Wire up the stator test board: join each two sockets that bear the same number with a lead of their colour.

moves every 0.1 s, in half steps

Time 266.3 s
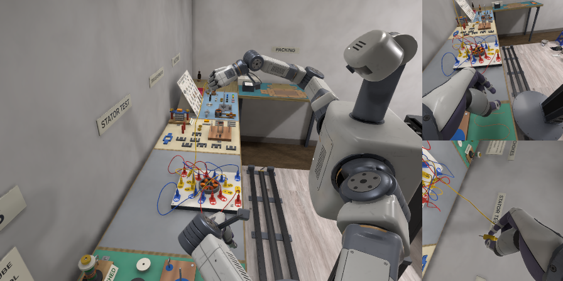C529 R501577508432560543447500415001t516535624i516558626m507545563r490543556l478542551e619570533 L522648369549587509518500402008t515469625i515437625m506457574r490460566l479461559e540599270

R474406465503496505500e461446492
R479410457503496505500
R479408451504496507500
R483414446504496507500t501511497i502488496
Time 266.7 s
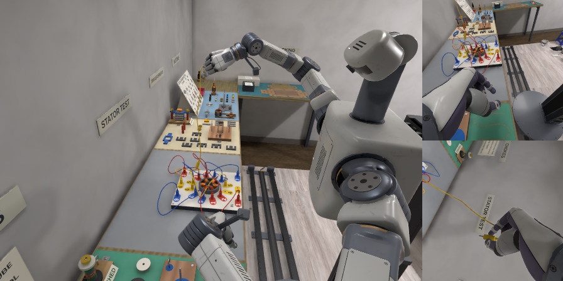C529 R497559500429556542449500414001t516535624i516558626m507545563r490543556l478542551e611559531 L522648369549587509518500402008t515469625i515437625m506457574r490460566l479461559e540599270

R482412444504496507500t501509497i502490496
R484414444503496505500e466440474
R482412444503496505500t501510497i502488496e467436470
R484414444503496505500t501512496i502486495
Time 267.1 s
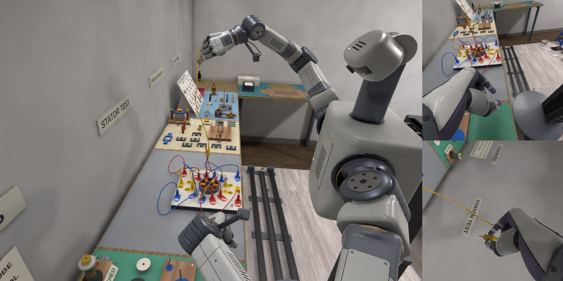C529 R493542489425552541451500413001t515535624i516557626m507545563r490543556l478542551e604548527 L522648369549587509518500402008t515469625i515437625m506457574r490460566l479461559e540599270

R485416446504496507500t501514495i502484494
R485422450504496507500t501512496i502486495
R486426454503496505500t501509498i502489497
R488442462503496504500e477460470
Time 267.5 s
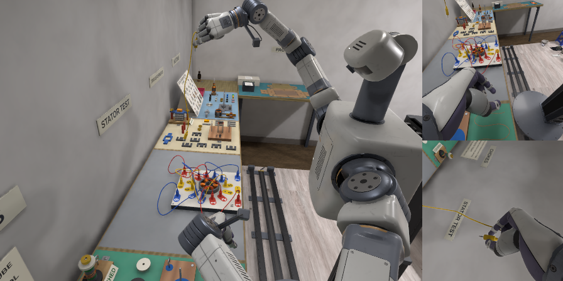C529 R490526479422548540454500411001t515535624i516557626m507545563r490543556l478542551e598539521 L522648369549587509518500402008t515469625i515437625m506457574r490460566l479461559e540599270

R492456471
R495476485
R499490494500500502500
hold
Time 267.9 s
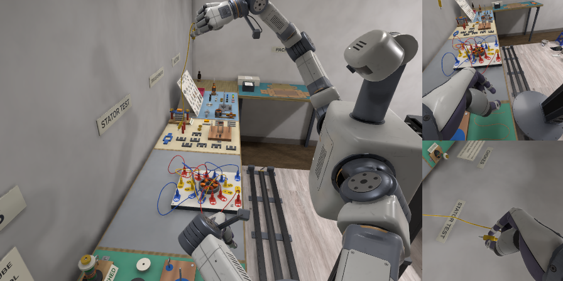C529 R489520475421547540455500411002t515534625i516556626m507545563r490543556l478542551e595534517 L522648369549587509518500402008t515469625i515437625m506457574r490460566l479461559e540599270

hold
hold
hold
R500500500
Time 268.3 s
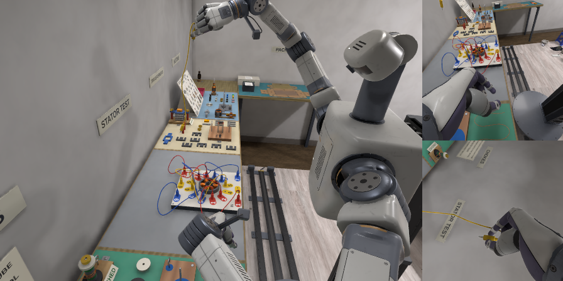C529 R489520475421547540455500411002t515534625i516556626m507545563r490543556l478542551e596534517 L522648369549587509518500402008t515469625i515437625m506457574r490460566l479461559e540599270

hold
hold
hold
Rt502511497i501490496
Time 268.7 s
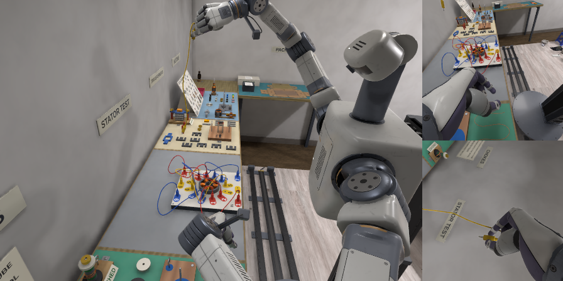C529 R489520475421547540455500411002t515534625i516556626m507545563r490543556l478542551e596534517 L522648369549587509518500402008t515469625i515437625m506457574r490460566l479461559e540599270

hold
hold
hold
hold
